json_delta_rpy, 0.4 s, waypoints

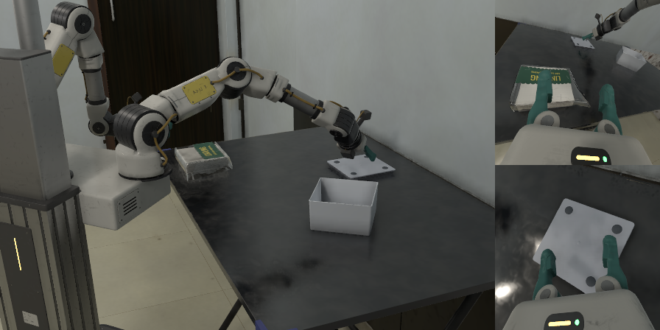R 574 -561 55, 71 -7 -70, -10 -100 0, 72. L 375 -37 137, 46 -87 -15, -88 -47 1, 72. Camera -1036 -1005 673, 83 42 -36, 43 -90 -4

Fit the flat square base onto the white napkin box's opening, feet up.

{"right": {"position": {"x": 8.4, "y": 0.2, "z": -17.1}}, "left": {"position": {"x": 0.3, "y": 0.6, "z": -0.4}}}
